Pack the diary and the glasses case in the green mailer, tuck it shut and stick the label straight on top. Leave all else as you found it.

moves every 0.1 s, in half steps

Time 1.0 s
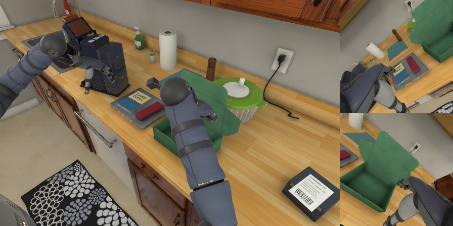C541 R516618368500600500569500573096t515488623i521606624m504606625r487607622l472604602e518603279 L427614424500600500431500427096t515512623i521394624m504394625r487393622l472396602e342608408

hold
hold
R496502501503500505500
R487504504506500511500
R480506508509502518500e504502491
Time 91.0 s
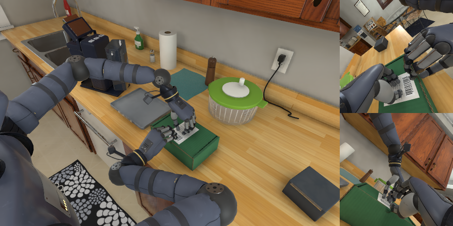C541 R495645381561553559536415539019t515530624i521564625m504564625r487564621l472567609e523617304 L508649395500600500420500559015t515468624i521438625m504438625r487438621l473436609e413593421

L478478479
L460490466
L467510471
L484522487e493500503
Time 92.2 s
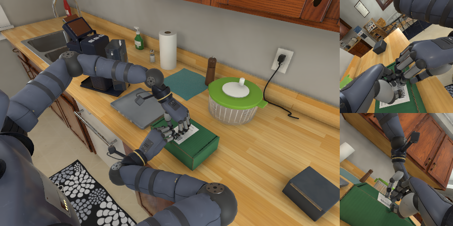C541 R495645381561553559536415539019t515530624i521564625m504564625r487564621l472567609e523617304 L502645389500600500420500559014t515468624i521438625m504438625r487438621l473436609e407589422

L498498500
hold
Lt500505500i500496500m500496500r500496500l499496500
Lt500512500i500489500m500488500r500489500l500489500
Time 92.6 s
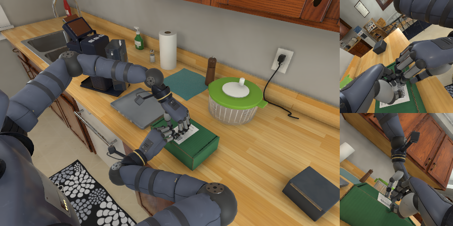C541 R495645381561553559536415539019t515530624i521564625m504564625r487564621l472567609e523617304 L502645389500600500420500559019t515470624i521436625m504436625r487436621l473433609e407589422

Lr500489500l500489500
Li500493500l500493500
hold
hold
L500502500
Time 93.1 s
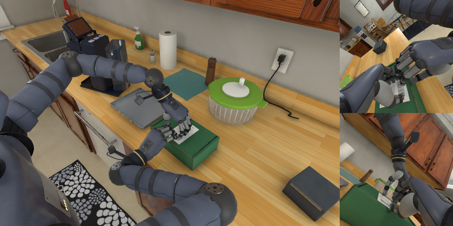C541 R495645381561553559536415539019t515530624i521564625m504564625r487564621l472567609e523617304 L502645389500600500420500559037t515479624i521427625m504427625r487426621l473424609e407589422

L500516500
L498528498
L498526498
L500514500
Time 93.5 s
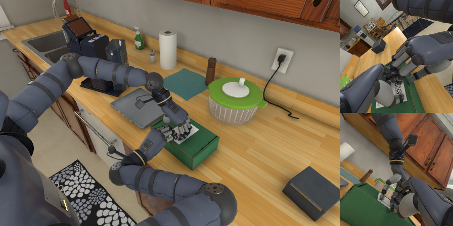C541 R495645381561553559536415539019t515530624i521564625m504564625r487564621l472567609e523617304 L502649389500600500420500559037t515479624i521427625m504427625r487426621l473424609e408591423

hold
Lm500500501
L502492502
L507478507t501500500e503484496
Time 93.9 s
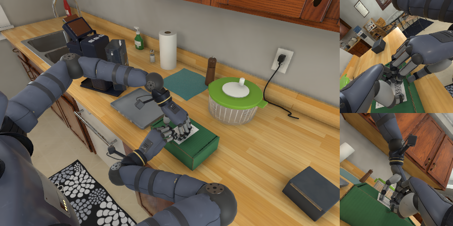C541 R495645381561553559536415539019t515530624i521564625m504564625r487564621l472567609e523617304 L502649389500600500420500559038t515480624i521427625m504427625r487426621l473424609e408591423

L524476521
L539488532
L532510525
L516522513
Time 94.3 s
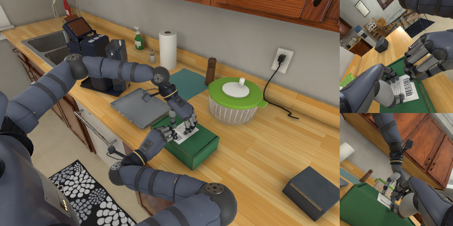C541 R495645381561553559536415539019t515530624i521564625m504564625r487564621l472567609e523617304 L508647394500600500420500559038t515480624i521427625m504427626r487426621l473424609e412592421

L503522505
L500512502
hold
L500506502
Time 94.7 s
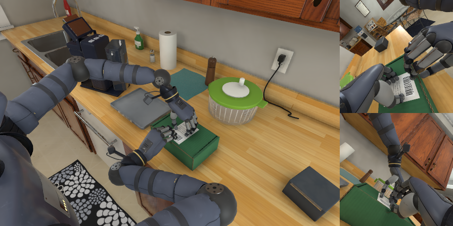C541 R495644381561553559536415539019t515530624i521564625m504564625r487564621l472567609e523617304 L509649394501600500420500559037t515480624i521427625m504427625r487426621l473424609e413594421

L502492502m500499500
L507478507t499500500
L526478522
L540490534e540500481
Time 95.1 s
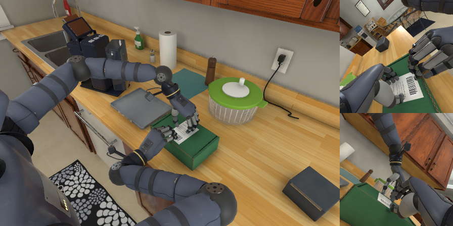C541 R495645381561553559536415539019t515530624i521564625m504564625r487564621l472567609e523617304 L511646397500600500420500559038t515480624i521427625m504426625r487426621l473424609e415593420

L533510527e534506484
L518520514
L503520505
L500512502
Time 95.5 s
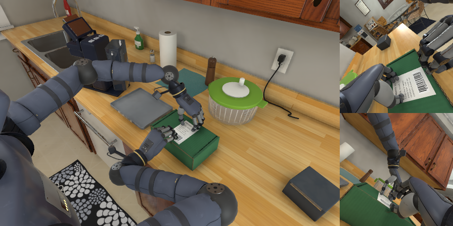C541 R495645381561553559536415539019t515530624i521564625m504564625r487564621l472567609e523617304 L516649400500600500420500560038t515480624i521427625m504426625r487426621l473424609e419595418

hold
L498504500
L500488500t501500500m500501501
L500472500
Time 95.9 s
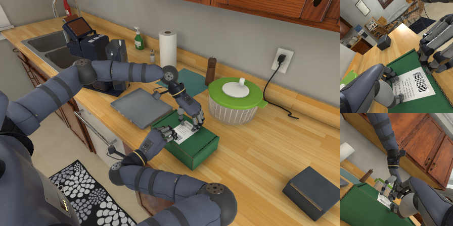C541 R495645381561553559536415539019t515530624i521564625m504564625r487564621l472567609e523617304 L516648401500600500420500559038t515480624i521427625m504426625r487426621l473424609e419595418

L500472500
hold
hold
hold
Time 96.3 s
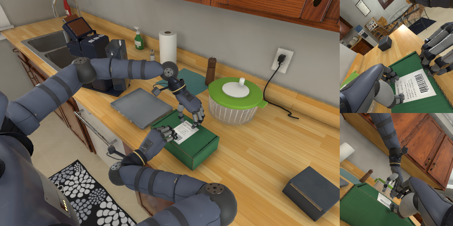C541 R495645381561553559536415539019t515530624i521564625m504564625r487564621l472567609e523617304 L516645401500600500420500559038t515480624i521427625m504427626r487426621l473424609e419593418

R512486480t500495500i500505500m500505500r500505500l500505500 L493472505500498500500t500504500i500496500m500496499r500496500l500496500
R525472458t500486500i500514500m500513500r500512500l500513500 L481444515498492498500t500513500i500487500m500487499r500488500l500488500
R550472445t500479500i500521500m500518500r500516501l499520500e540470432 L455442534498480491500t500520500i500480500m500480500r501482501l500484499e431468527
R570482443t500480500i500520500m500519500r500519500l501517499e544466411 L428460553496470487500m500484500r500484500l500488498e395476538
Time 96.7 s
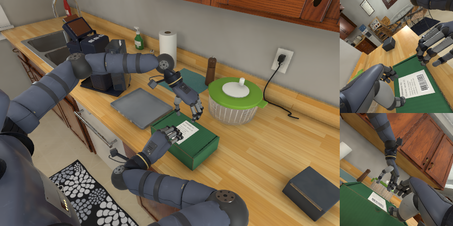C541 R500641374560553559536415539044t515517624i521577626m504576625r487576622l472580610e528614296 L511637404503600500416502554062t515491625i521414626m504415625r487415622l472412609e412589420

R582490447r500514500l501509499e543466396 L415470567495466485500m500491500e377486537
R583494449e534468390 L418474565495466485500l500496499e383494526
R586496448r500503500l500501500e526470389 L432478554494472489500r500499500e401498515
R586494446l500502499e517472385 L449484539495478493500e429498506
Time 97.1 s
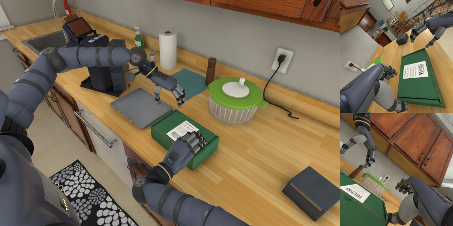C541 R518639363560553559536415539069t515505624i521589626m504589625r487589622l473590609e536607273 L495631417514599498406514532079t515500624i521406625m504406625r487406621l473405607e388587426

R588496446e508474385 L474492519499488496500
R583496449e501478390 L493496507
R569496459l499503499e495486411
R551498469e492490435
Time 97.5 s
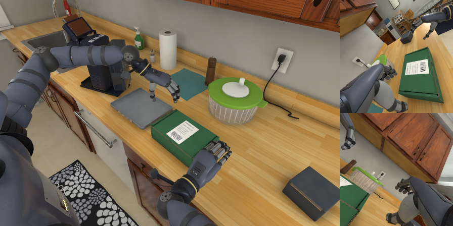C541 R535638352560553559536415539070t515504624i521589625m504589625r487590622l473588609e536602251 L492629420516599498405516527079t515500624i521406625m504406625r487405622l473406607e383587427

R527498485e496490469 L500502500
Re500496490
hold
R500500500
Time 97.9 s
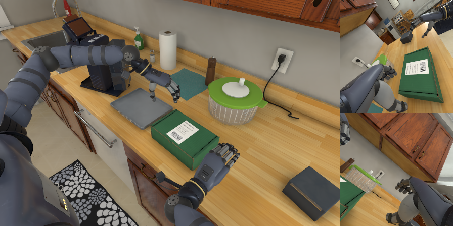C541 R539638350560553559536415539070t515504624i521589625m504589625r487590622l473590609e535601246 L492630420516599498405516527079t515500624i521406625m504406625r487405622l473406607e383586427

hold
hold
hold
hold
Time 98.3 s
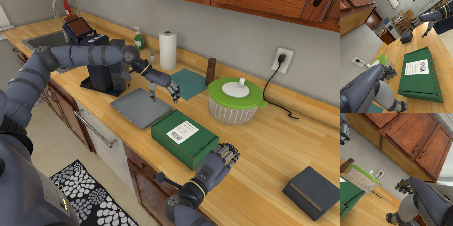C541 R539638350561553559536415539070t515504624i521589625m504589625r487590622l473590609e535601246 L492630420516599498405516527079t515500624i521406625m504406625r487405622l473406607e383586427

hold
hold
hold
hold
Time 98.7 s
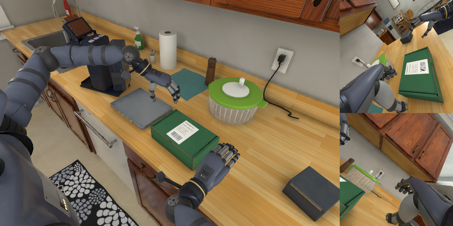C541 R539638350561553559536415539070t515504624i521589625m504589625r487590622l473590609e535601246 L492630420516599498405516527079t515500624i521406625m504406625r487405622l473406607e383586427

done
